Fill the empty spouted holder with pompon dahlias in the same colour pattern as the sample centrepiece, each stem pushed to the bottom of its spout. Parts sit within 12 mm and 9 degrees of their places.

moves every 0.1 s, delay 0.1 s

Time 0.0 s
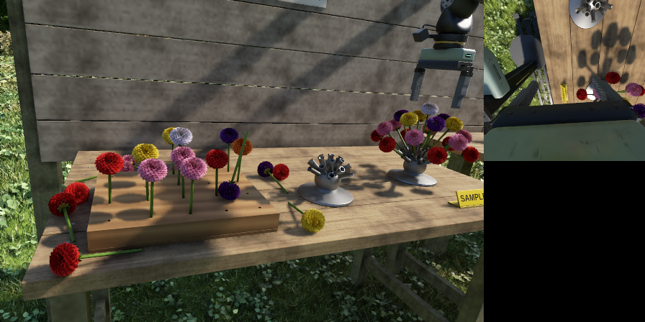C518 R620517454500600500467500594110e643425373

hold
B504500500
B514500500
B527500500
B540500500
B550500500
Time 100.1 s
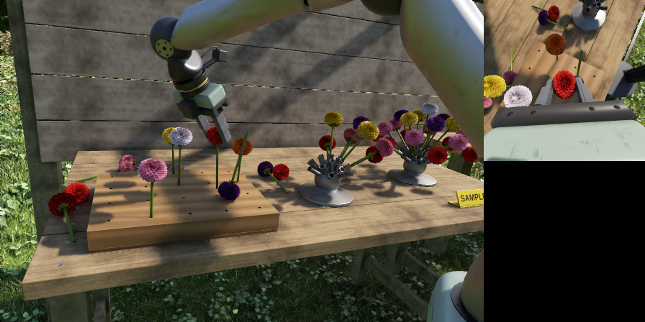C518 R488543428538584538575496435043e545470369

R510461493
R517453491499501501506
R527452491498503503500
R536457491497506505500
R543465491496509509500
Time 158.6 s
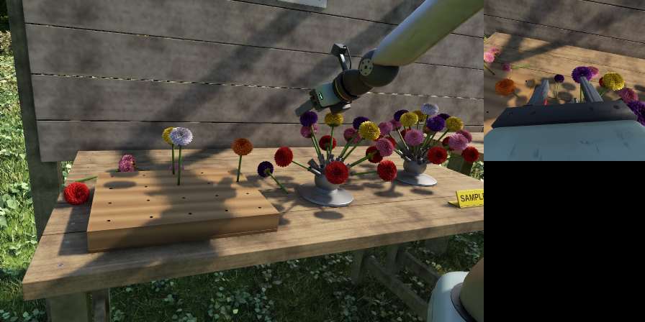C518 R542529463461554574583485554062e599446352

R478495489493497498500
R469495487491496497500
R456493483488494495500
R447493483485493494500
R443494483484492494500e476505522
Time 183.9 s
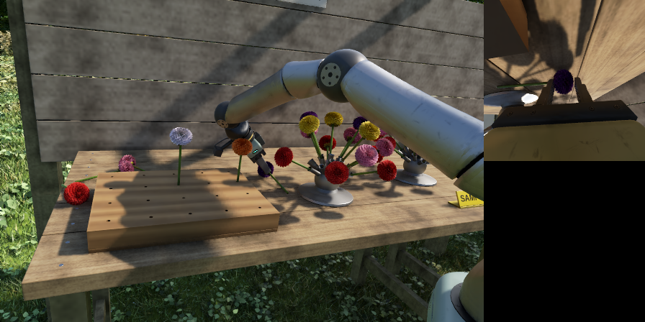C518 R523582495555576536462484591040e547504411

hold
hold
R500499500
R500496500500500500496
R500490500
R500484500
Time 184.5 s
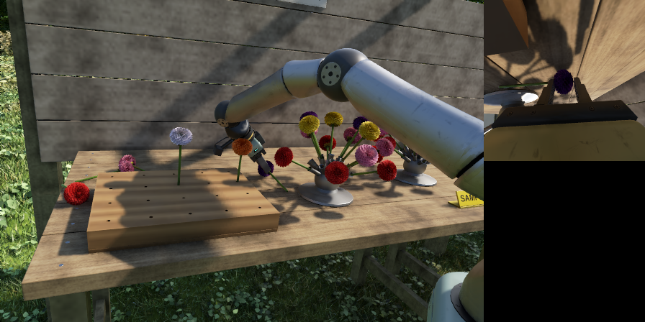C518 R523581495555576536461484591037e547503411

R500480500500500500506
R500479500
R500482500
R500487500500500500506
R500493500
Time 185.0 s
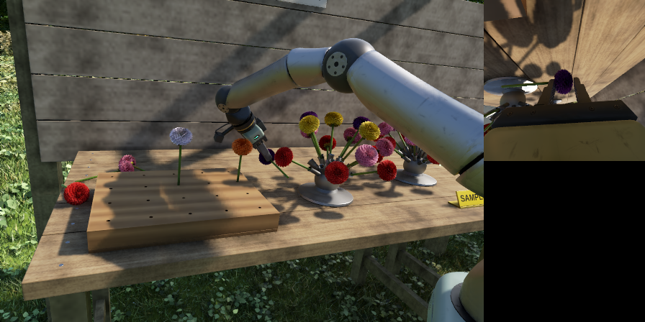C518 R523571495554576536461484591036e548499410

hold
R500500500500500500506
hold
R499499501
R497492502501500499506
R494483503502501499500
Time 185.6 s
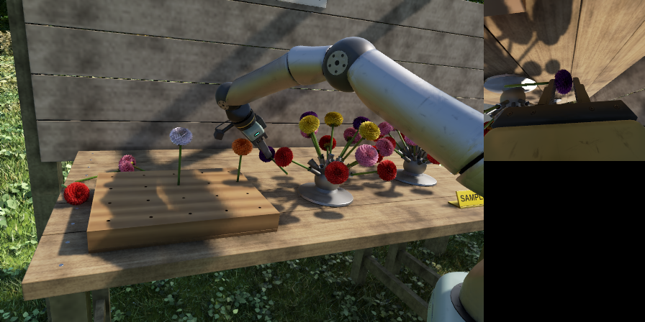C518 R523569495555576536462484591034e549498409

R490468505505502497500
R488456507508502495506
R488447504512503494500
R491443501516504492500
R494442498519504491500
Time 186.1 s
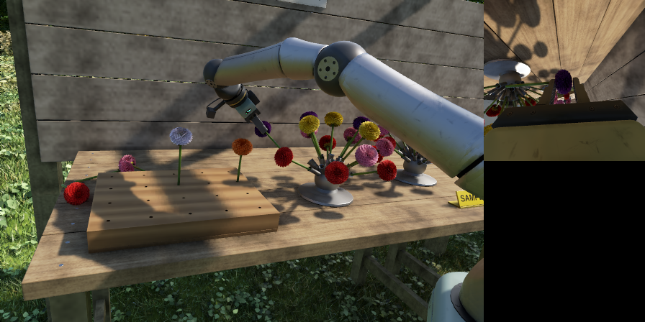C518 R517546498562565545464473589033e544501407

R498443495522505490506
R503445491523504490500
R507448487524503490500
R511450484525503490500
R513453483525502491500e502472474
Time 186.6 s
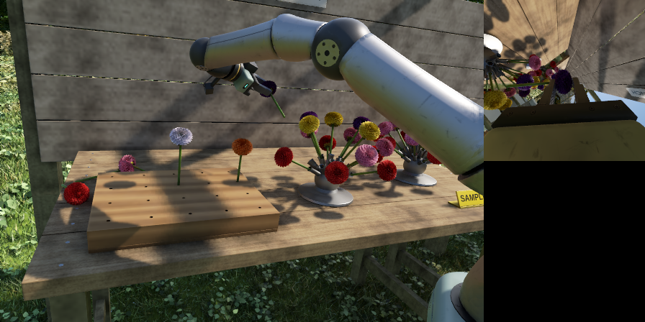C518 R518519494573534559463446576032e539493395

R516455481526501492506
R520457478526501493500
R521462475526500495500
R523467474526499496500
R525472471526498498500
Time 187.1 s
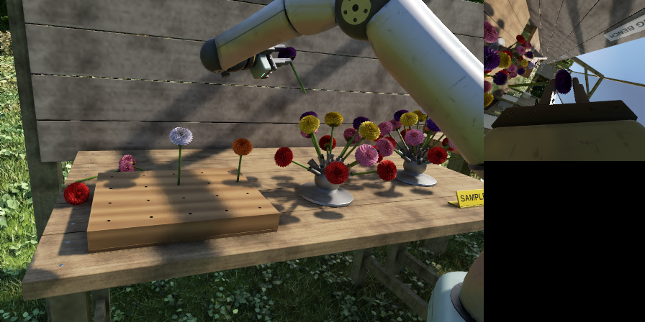C518 R529492481575489565455419538032e542477379

R526479468526498500500
R528488466525497503500
R529499465524497505506
R528510463522498507500
R526520463520498510500
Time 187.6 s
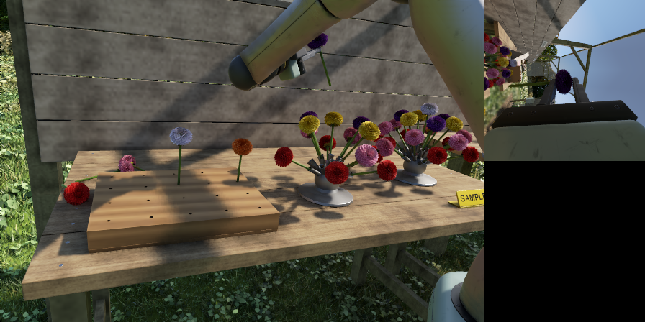C518 R545486463573463557459409494031e549466366

R523530464518499512500
R521539466515500512500e487505487
R517546469512500512500e479511485
R514548472511501513500e481513491
R512547478508501513500
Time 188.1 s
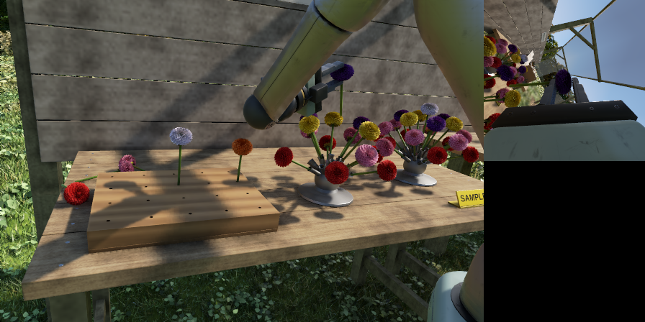C518 R557505445580463548479409465031e546466359

R508541484506501511500
R504529490504502508500
R502519496503501505500
R501509499
R500502500500500501500
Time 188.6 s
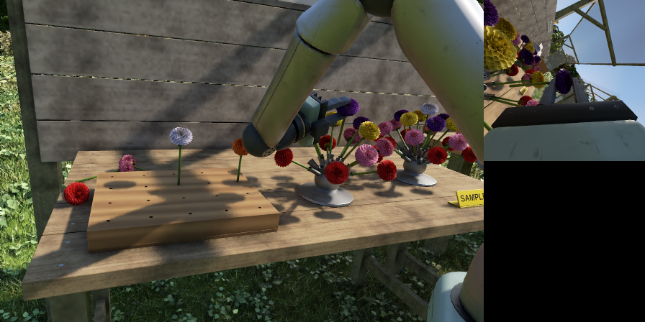C518 R560522438585472544492410457031e540472359

R500500500
hold
R500501501
R500508505
R500514508
R499514507
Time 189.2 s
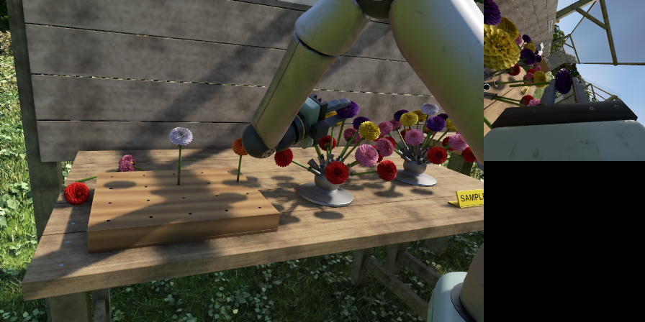C518 R560523439585472544493410457031e539473360

R500511505
R501511505
R502513506
R501515507
R501515507
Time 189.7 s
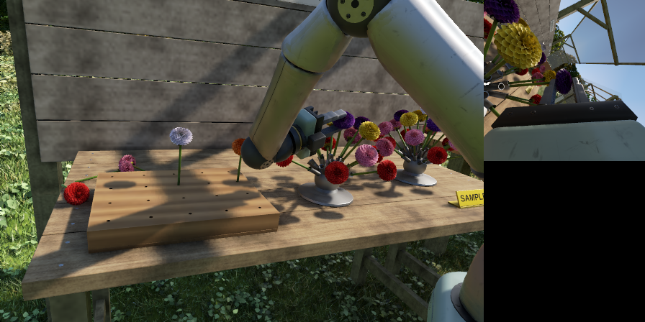C518 R560530443585472544493410457031e534478363

R501511505
R501506503
hold
hold
hold
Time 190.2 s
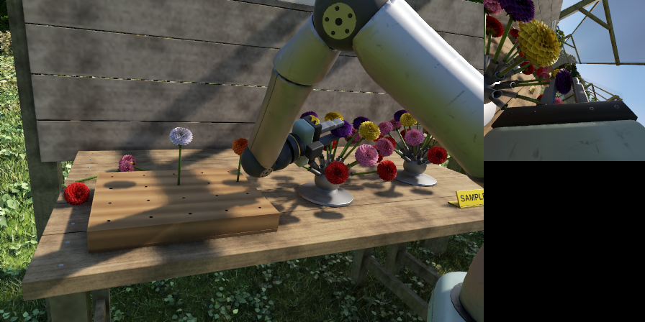C518 R561535445585472544493410457031e532482366

R500500500500500500520
hold
hold
hold
hold
hold
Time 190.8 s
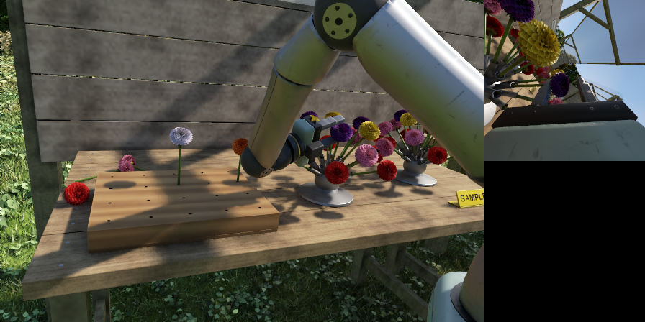C518 R561535445585472544493410457051e532482366

hold
R498500499
R494502497
R488504494
R483505494499499501500
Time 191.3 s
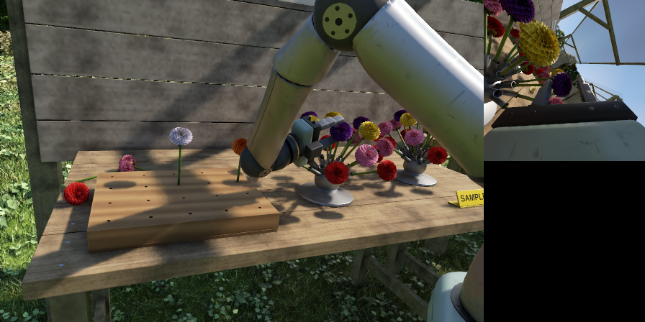C518 R560535445585472544493410457051e531482365

R478504495496497504500
R471502498492494509500
R462498503488490513500
R457495506485488516512
R455493506484488518500
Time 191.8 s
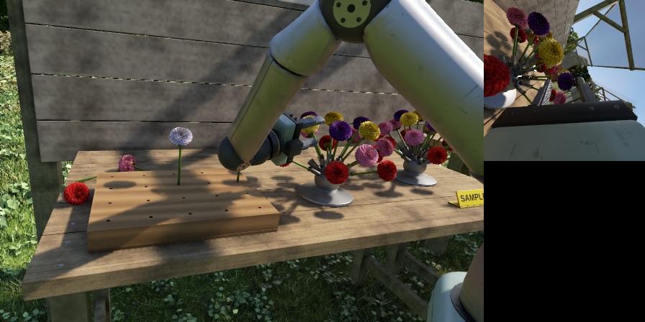C518 R545537443583489554508406468051e534478361

R455493506484487519500
R456493505484487519500
R457493504483488519500
R457494502483488519500
R458494501483488519500
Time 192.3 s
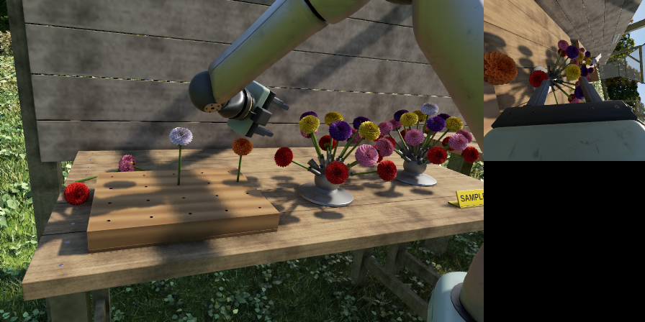C518 R520533445564535568544410505063e546467360

R459494499483488520500
R459495497483489520500
R460496495483489520500
R460497495483489521500
R462497493483489521500
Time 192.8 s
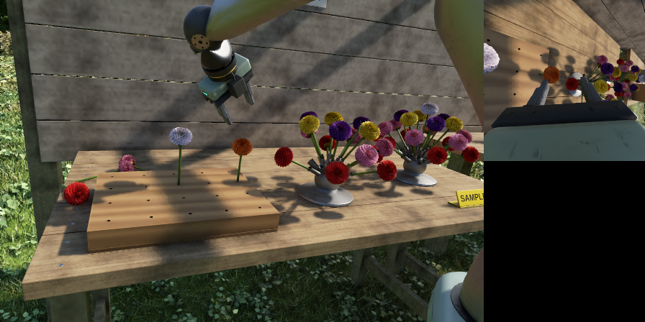C518 R497530443529575560567440543063e555462363

R462499491483489521500
R463500490483489521500
R466502491484490520500
R472505492486492517500
R479507494489494513500
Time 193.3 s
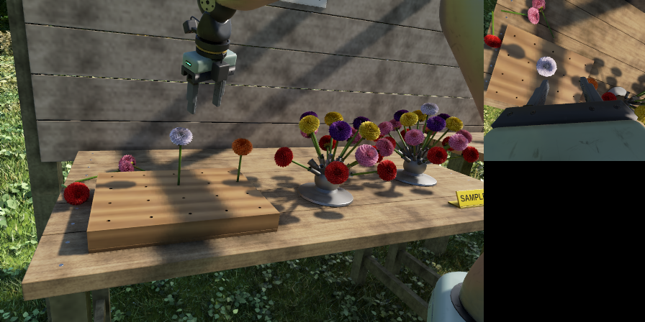C518 R476529438485593534570486570063e560460371

R488507496493496509500
R495505498496498505500
R499502499498499502500
hold
R500501500
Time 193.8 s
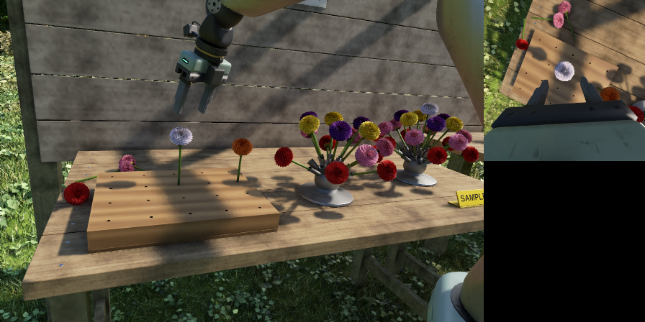C518 R470531436470593520565505576063e562461375

hold
hold
R498507502
R495515504500500500496
R493522505
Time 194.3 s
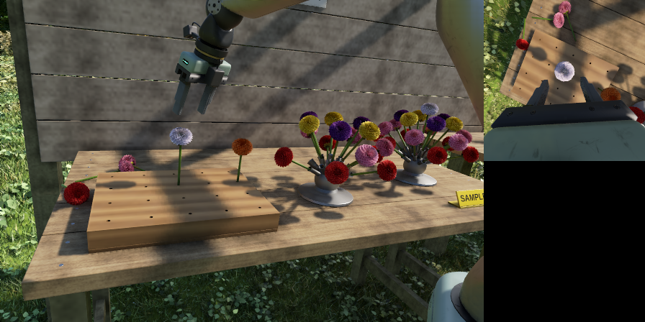C518 R469532436470593520565505576063e562462376

R492526506500500500496
R492526506500500500495
R493524505
R495518504
R496512503
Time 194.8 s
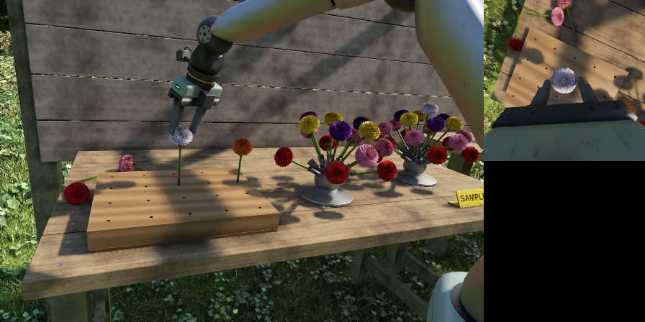C518 R465544439470593520565505576054e556467380

R498507502
hold
hold
R500499500500500500496
hold
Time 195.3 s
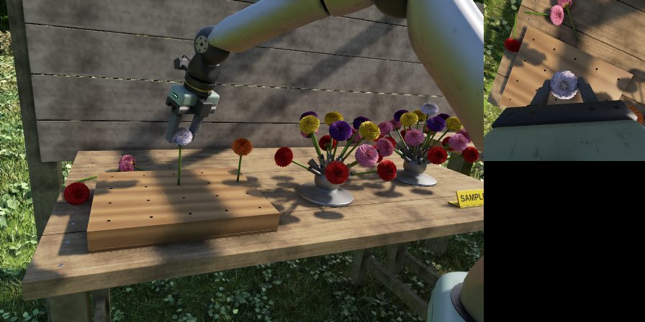C518 R464549440470593520565505576054e554468381

R500500500
R500500500500500500496
hold
R500500500500500500496
hold
R500500500500500500496
hold
R500500500500500500496
hold
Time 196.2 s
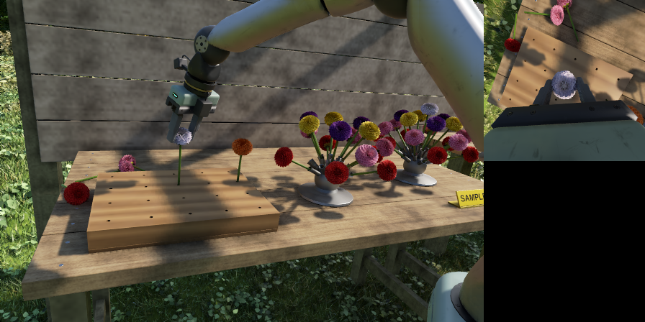C518 R464549440470593520565505576047e554468381

R500499500500500500496
R500496500
R500490501500500500496
R500484501
R501477501500500500506
R501474501
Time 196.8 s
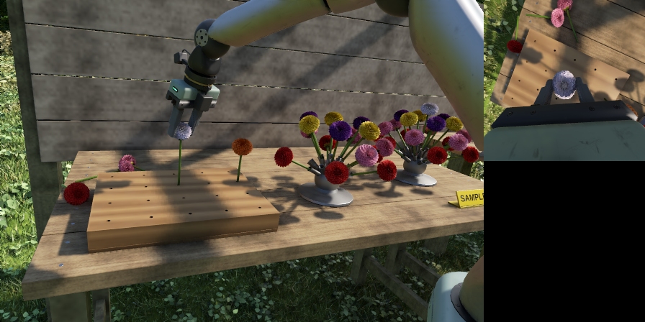C518 R464545440470593520565505576044e555468381

R501478501500500500506
R500486501
R500493500
R500498500500500500506
hold
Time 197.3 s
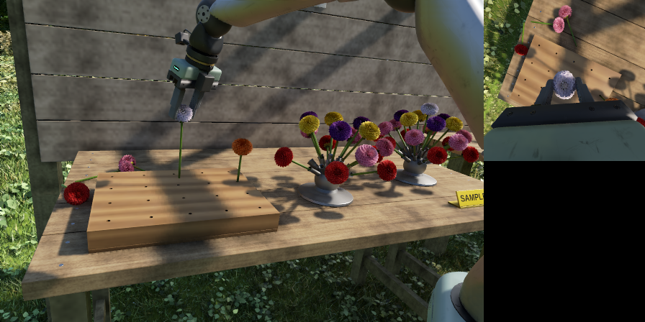C518 R464535441470593520565505576043e557466380

R500500500
R501499500
R506494502500501500500
R513486504499502500500
R525474506497505500506
R534464509496507499500
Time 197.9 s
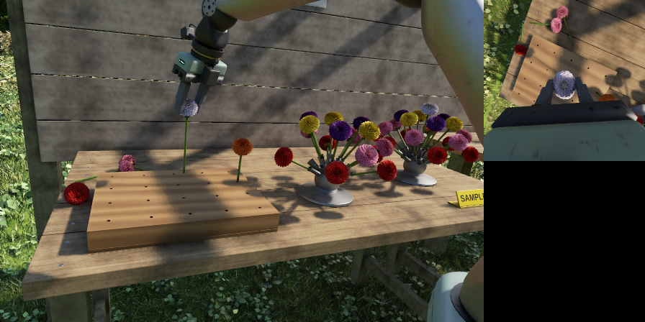C518 R468531442470593520567506574042e559465379

R540458510495510498500
R542458512494513498500
R543458512494515498500
R544459514496516497500
R546462514499515497500
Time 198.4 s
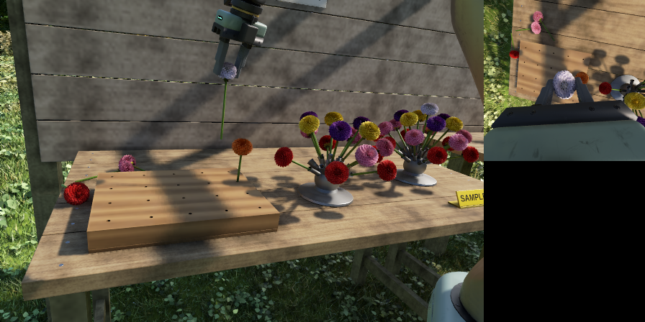C518 R491507449477596517583510555042e569458377

R548464515501514497500
R550467516504514497500
R552471518506513498500
R555475517507511499500
R557480517507509499500
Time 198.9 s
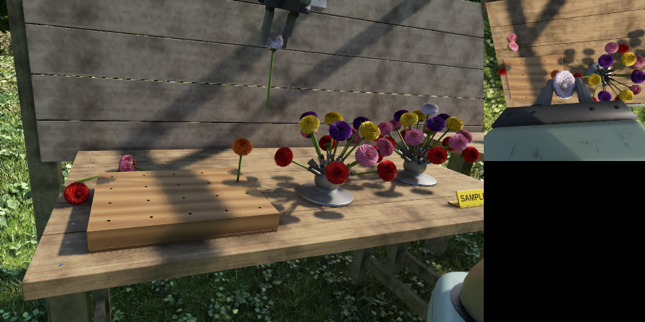C518 R519489458487595527595504532042e579454373

R558490515506506499500
R559500513504504499500
R557512510502502500500
R553525507
R544538504
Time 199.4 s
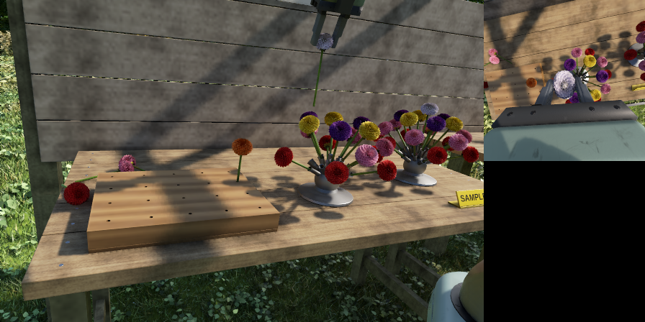C518 R551489466490593536597501524042e592449364

R534546501
R523548500
R514543499
R506532499
R502520499
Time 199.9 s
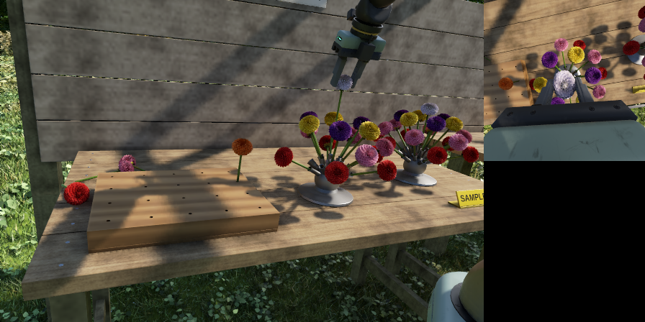C518 R565513467490593536597501524042e597447360

R500509500
hold
R500500500
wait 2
R500502500501500499500
R500506500
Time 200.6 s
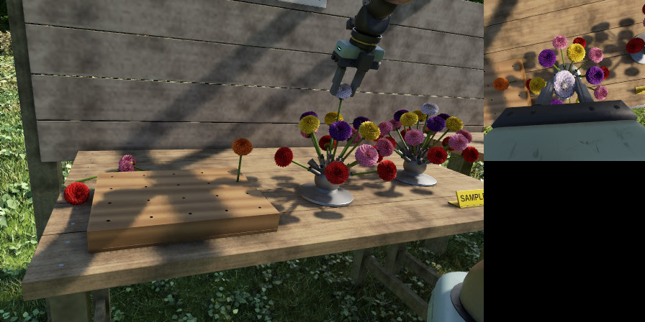C518 R565517467490593536597501524042e597448360

R500509499
R500510500
R500511500
R500514500
R500516500
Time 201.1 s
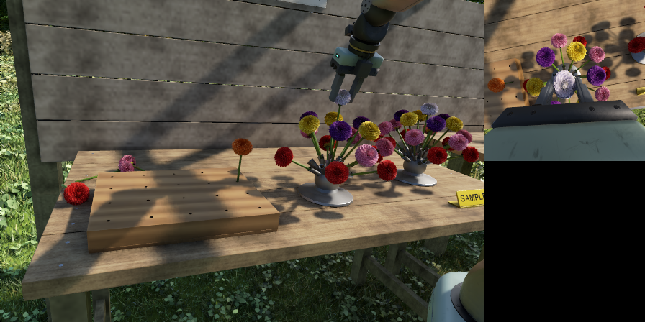C518 R565522467491593537597500524042e596448360

R500516500
R500512500
R500507500
hold
hold
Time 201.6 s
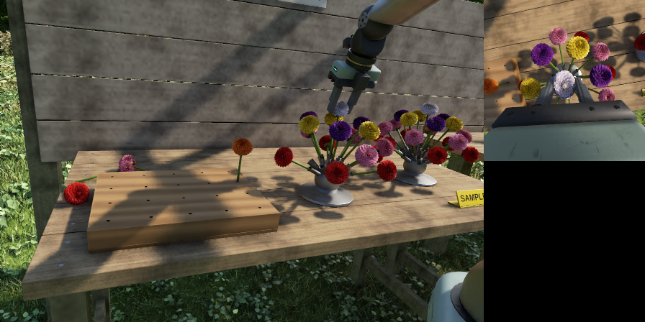C518 R565529467491593537597500524042e595448362

hold
R500500500500500500521
hold
hold
hold
hold
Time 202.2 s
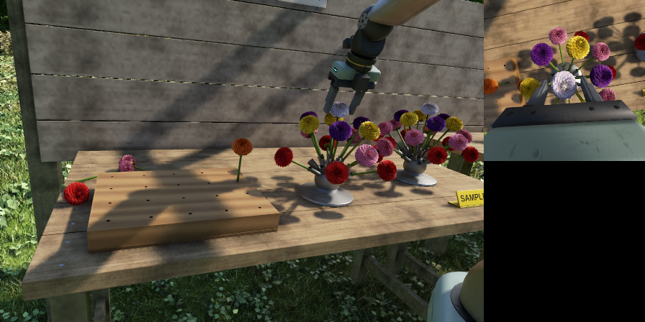C518 R565529467491593537597500524063e595448362

hold
R500499500
R500498499
R501493497
R502487494
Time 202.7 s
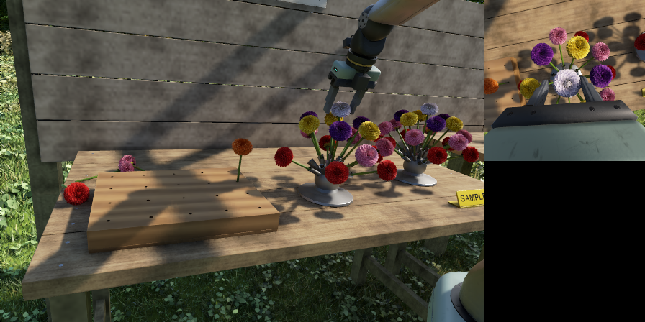C518 R565528466491593537597500524063e595448362

R501480492
R500474489500501501500
R491474484500505504500
R476479478500509508500
R462487474500512511497
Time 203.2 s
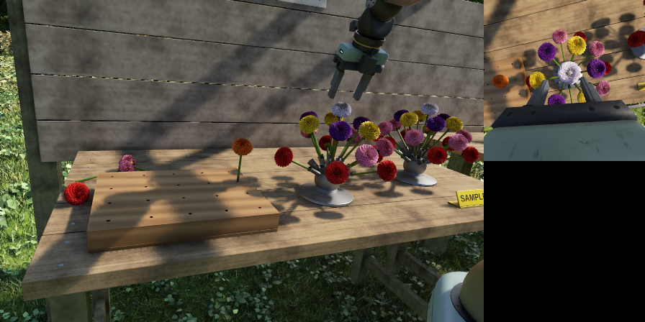C518 R564517461489592537598503521063e599447355

R454493473500513512500
R448499474499513513500
R445503477498513514500
R445507480497513514500
R445510482497513514500
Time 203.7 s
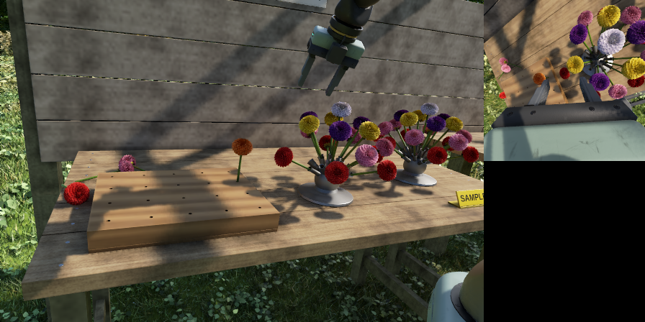C518 R539514446478589540597526497060e601446348

R445513484496513514500
R445515486495513514500
R445517488494513514500
R445519489493513514500
R446521490493513514500
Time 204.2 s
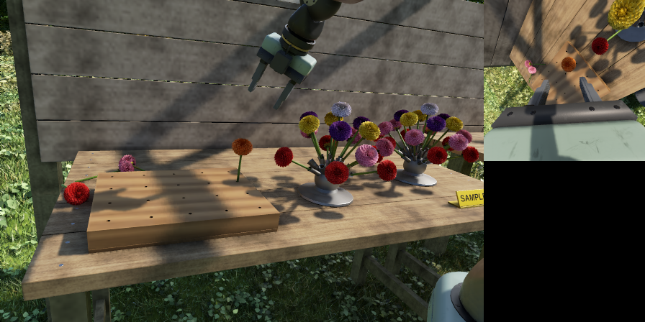C518 R508521437465585539583548470060e593447354

R446522491493513514500
R446522492492513513500
R447524493491512513500e467512521
R447525494490512512500
R448526494489513512500
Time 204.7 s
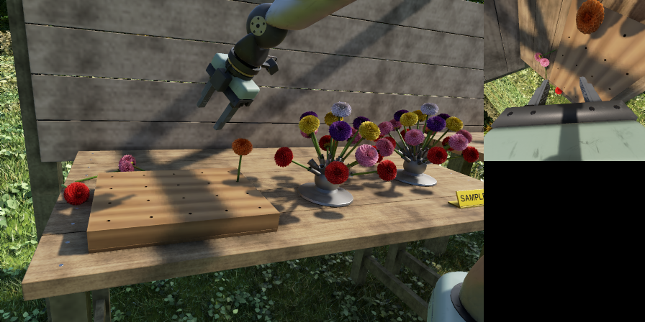C518 R478534431454581536558558444060e576452364

R447527493489513511500
R448527494489513511500
R448527493488513510500
R449528493488513509500
R449528492488513509500
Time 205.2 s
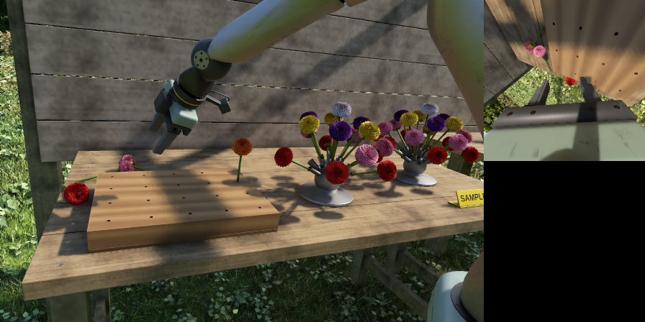C518 R452547427447579531533553422060e553464371

R449529491487513508500
R453528492488513507500
R460526494489511505500
R470521497492508504500
R481515501495505503500
